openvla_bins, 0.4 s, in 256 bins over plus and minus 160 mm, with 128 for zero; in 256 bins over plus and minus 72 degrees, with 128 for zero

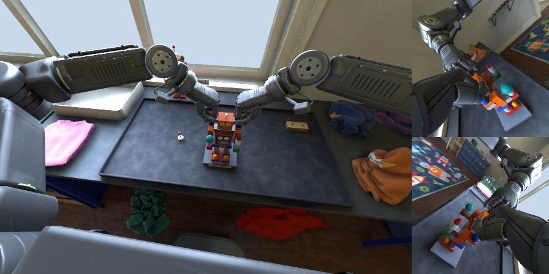R 107 -45 461, -9 60 79, -99 -15 0, 0, tips 29 55 86, 17 35 53, 4 34 54, -8 31 50, -18 32 46. L 11 -54 468, 10 62 78, -99 -2 15, 0, tips 29 -55 86, 17 -35 53, 4 -33 54, -8 -31 50, -19 -31 46. Base. Camera 556, 0 -62 -79

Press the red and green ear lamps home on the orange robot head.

128 130 130 128 128 128 0 128 128 128 128 128 128 128 128 128 128 128 128 128 128 128 129 130 132 128 128 128 0 128 128 128 128 128 128 128 128 128 128 128 128 128 128 128 128 128 128
